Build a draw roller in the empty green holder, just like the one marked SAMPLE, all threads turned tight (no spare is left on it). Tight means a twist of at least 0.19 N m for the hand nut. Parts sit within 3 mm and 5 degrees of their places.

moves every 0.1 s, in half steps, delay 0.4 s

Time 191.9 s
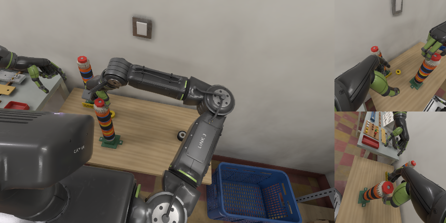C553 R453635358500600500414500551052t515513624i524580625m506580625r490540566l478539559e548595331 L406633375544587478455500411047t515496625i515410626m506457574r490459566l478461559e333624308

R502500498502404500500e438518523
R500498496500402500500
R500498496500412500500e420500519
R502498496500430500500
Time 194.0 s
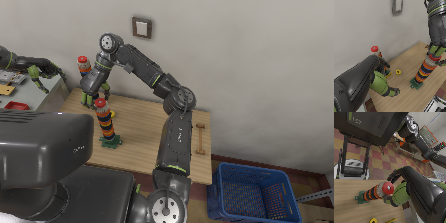C553 R452636357500600500437500423044t515517624i524576626m506576625r490540566l478539559e525608341 L406633375544587478455500411047t515496625i515410626m506457574r490459566l478461559e333624308

R502498496500510500500i500499500m501500500
R502498498500516500500t500505499i500497499m500499499
R502498498500526500500t501512499i499495499m500497499r500500497l501500498
R502498498500544500500t501514498i499494499m499495499e543494490
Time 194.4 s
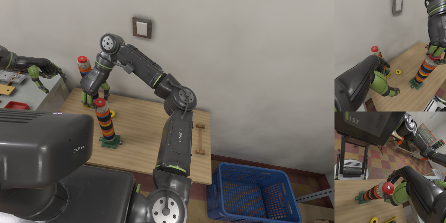C553 R452636357500600499434500425036t515519624i524571626m506571625r490540566l478539559e526608341 L406633375544587478455500411047t515496625i515410626m506457574r490459566l478461559e333624308

R502498498500564502500i499494499m500494499r500500497l501501497
R504498498502580500500t503511498i499492498r500500497
R504498498502592500500t503512498i499491498m500494498r500500497l500500498e566470473
R502498498500592502500i499492498r500500497l500500498
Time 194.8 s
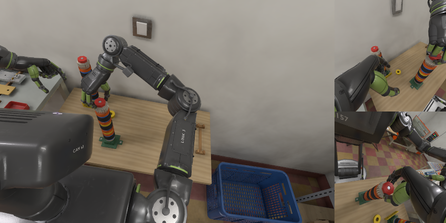C553 R451636357501600499422500437034t514521624i524570625m506570625r490540564l479539558e529608340 L405633375544587478455500411047t515496625i515410626m506457574r490459566l478461559e333624308

R502496496500586502500r500500497l500500498
R502496496500578502500t504513497l500501498
R502496498500572502500r500501498l500501498e510442479
R502496498500570500500
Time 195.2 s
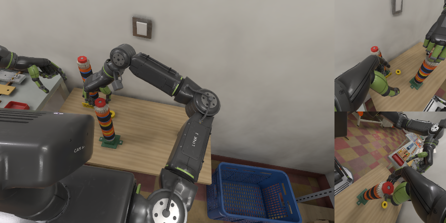C553 R452636358501600500400501493033t514521624i524569625m506569625r490540561l479540555e542604336 L406633375544587478455500411047t515496625i515410626m506457574r490459566l478461559e333624308

R502496496500570500500t503511498i499493499m500496499r500501498l500501498
R502496496500574500500t503509499i499494499
R502496498500578500500r499501499
R502496498500588500500t503511498i499493498
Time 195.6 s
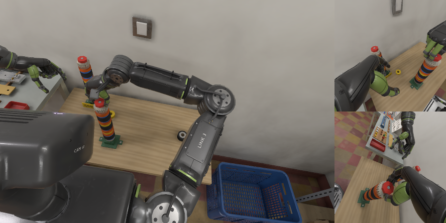C553 R452636358500600499413500548033t515522624i524570625m506569625r490541558l478541553e549594330 L406633375544587478455500411047t515496625i515410626m506457574r490459566l478461559e333624308

R502496498500600500500t503513497i499492498r499502499e418442497
R502496498500604500500m500495498
R502496498500606500500
R502496498500606500500e394472497
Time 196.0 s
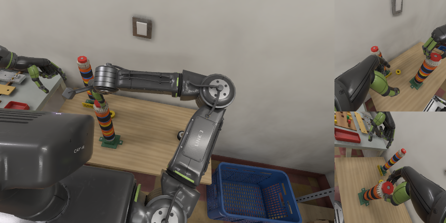C553 R452636358500600499452501588033t515521624i524570626m506569625r490541556l478542551e543582328 L406633375544587478455500411047t515496625i515410626m506457574r490459566l478461559e333624308

R502494496500606498500e401502508
R502496496498606498500
R500496496498606500500
R502496496498606500500
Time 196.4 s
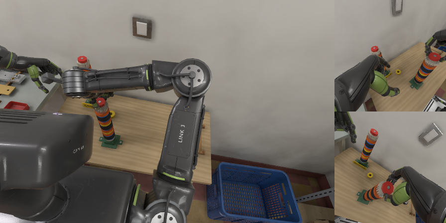C553 R453636358499600500526501596033t515521624i524570625m506568625r490543556l478542551e525572328 L405633375544587478455500411047t515496625i515410626m506457574r490459566l478461559e333624308

R502496494498604500500
R500496494498590500500e444510495
R500496496498570500500e455494486
R500496496500540500500
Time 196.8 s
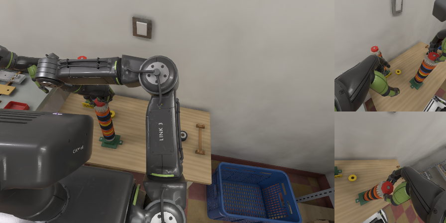C553 R453636358500600500587500550032t515521624i524570625m506568625r490543556l478542551e506574330 L406633375544587478455500411047t515496625i515410626m506457574r490459566l478461559e333624308

Rt503509499i499494499m500498500
R502496496500502502500
Ri498493499
Rt503511498i498492498m500496499
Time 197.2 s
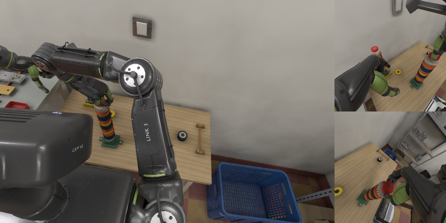C553 R452636358500600500600499492032t515521624i524570625m506568625r490543556l478542551e495576329 L406633375544587478455500411047t515496625i515410626m506457574r490459566l478461559e333624308

Rt503512497
Rt503513497i499491498
hold
R504496496
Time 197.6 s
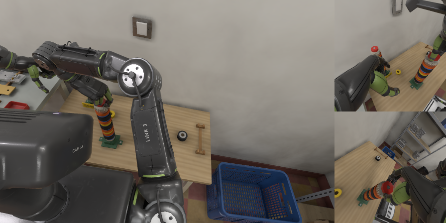C553 R452636357500600500599500489033t516521624i524570626m506569625r490543556l478542551e495576329 L406633375544587478455500411047t515496625i515410626m506457574r490459566l478461559e333624308

Rt502509498i499493498m500498499
hold
hold
Ri499494499
R502496498500498500500t501505500i499497500m500499500
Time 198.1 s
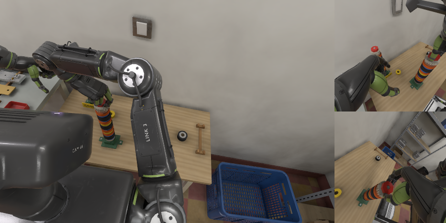C553 R453636357500600500599500489032t516521624i524570626m506568625r490543556l478542551e495576329 L406633375544587478455500411047t515496625i515410626m506457574r490459566l478461559e333624308

R502494498500494500500t500500501i500499500m500500501
R502496496500486500500t500498500i500502500m500502500
R502496498500474500500t500496500i500504500m500504500e510502503
R502496498500454500500t500492499i500510499m500512499r500499502l500499501
R502498498500434500500t499493500m500511500r501497503l501498505
R502498498502416500500t499497500i500505500m500507500r500498506l500499503
